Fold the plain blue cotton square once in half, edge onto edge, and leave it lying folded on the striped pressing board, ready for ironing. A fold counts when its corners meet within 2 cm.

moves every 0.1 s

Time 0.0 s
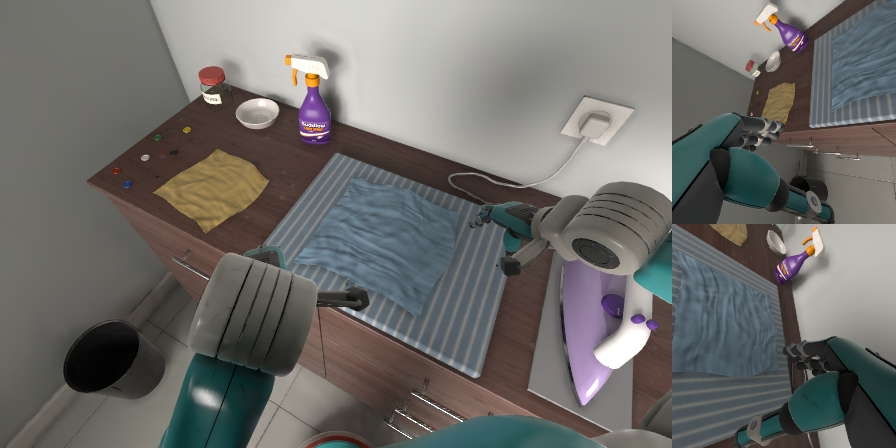C554 R555595311500600500472500596063t510492581i514569582m503570583r492570580l481569568e591551251 L489585290500600500528500404063t510508581i514431582m503430583r492430580l481431568e470585241

R499499498 L499500498
Lt500501500i500498500
Lt500505498i500493497m500496498r500498499
L499499499t500511494i500488493m500490494r500493496l500496498
Lt499514491i500482488m500487492r500487492l499492494
Lt500512490i500489491m500488492r500486491l498488490
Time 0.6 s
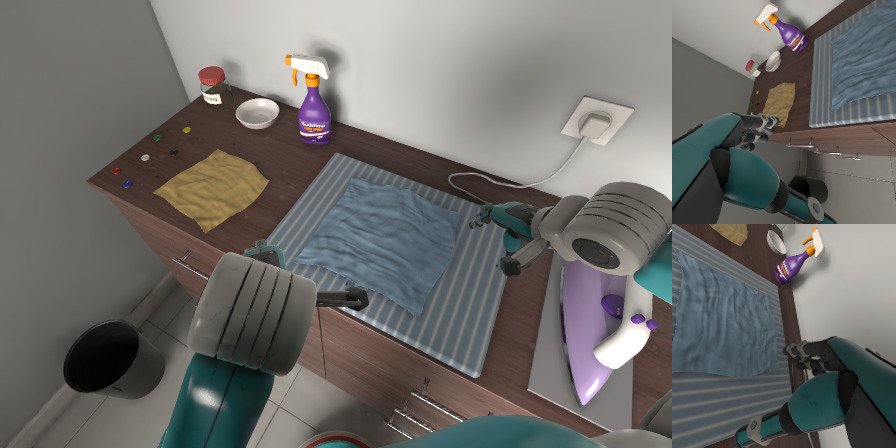C554 R555595311500600500472500596063t510492581i514569582m503570583r492570580l481569568e591551251 L489585290500600500528500404063t510518576i514420577m503421578r492423576l481428566e470585241

Li500492493m500491493r500491494l498489489
Li500496496r500494495l499493492
Li500499498
hold
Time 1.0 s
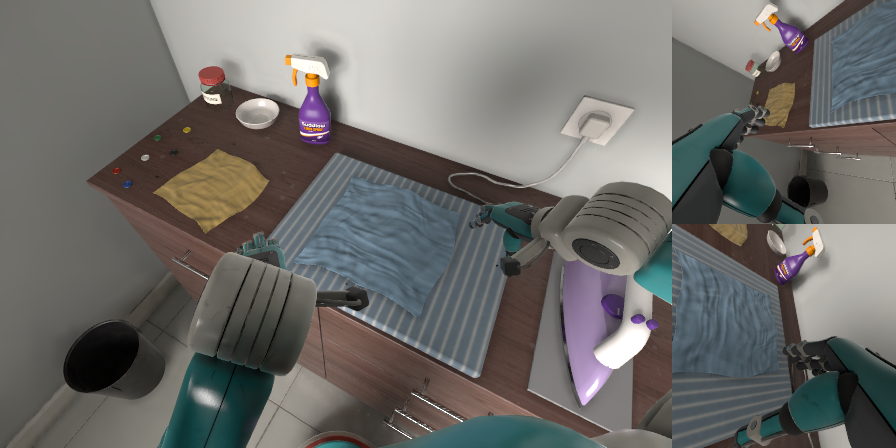C554 R555595311500600500472500596063t510492581i514569582m503570583r492570580l481569568e591551250 L489585290500600500528500404063t510524570i514412570m503413571r492412569l480419557e470585241

Rt500499500i500502500
Rt500495498i500507497m500504498r500502499 Ll499498497
Rt500489494i500513493m500510495r500507496l500504498
Rt500486491i500514491m500514492r500513492l499508494
